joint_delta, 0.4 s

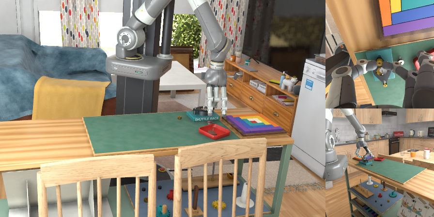R joints -84 31 -22 106 3 52 19, 268 512 908, 0 0 -100, 93 36 0, 10, tips 0 -18 158, 30 106 171, 0 15 160, -30 108 170. Torso joints 743. Base. Camera 1933 750 1494, -90 -26 -35, -29 95 6

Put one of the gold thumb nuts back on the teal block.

R395530363503601527906490t500503499i500500500m500496498r500506495 B500500500
